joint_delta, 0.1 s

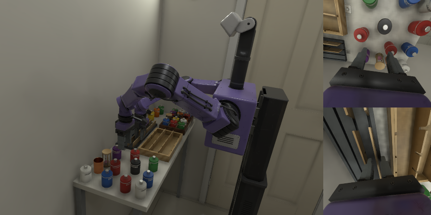R joints 86 16 77 79 -65 -90 -1, 526 -23 34, 0 0 -100, -100 -2 0, 24. L joints 134 35 32 107 -42 -66 62, 488 219 123, 0 0 -100, 0 100 0, 57. Torso joints 727. Base. Camera 38 1038 677, 31 -88 -36, -93 -36 9

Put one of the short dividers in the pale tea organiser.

R499504502502498505497476 B500500500
